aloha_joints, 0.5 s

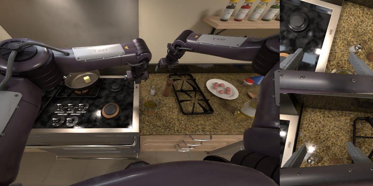R joints 115 41 -125 78 -51 4 -51, 693 -294 1126, 50 2 -87, 2 -100 -1, 96. L joints 107 -3 -105 74 -73 -8 -12, 598 -75 1128, 50 2 -87, 2 -100 0, 110. Torso joints 837. Base. Head -10 49. Camera 134 -20 1545, 65 -11 -76, -17 -98 0
[1.874, -0.046, -1.834, 1.288, -1.279, -0.146, -0.206, 1.00, 2.012, 0.715, -2.179, 1.369, -0.899, 0.070, -0.893, 0.87, 0.837, 0.000, 0.000, 0.000, -0.175, 0.851]

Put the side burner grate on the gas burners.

[1.873, -0.045, -1.835, 1.286, -1.277, -0.145, -0.209, 1.00, 2.010, 0.711, -2.179, 1.365, -0.899, 0.071, -0.893, 0.87, 0.837, -0.006, -0.035, -0.028, -0.178, 0.850]
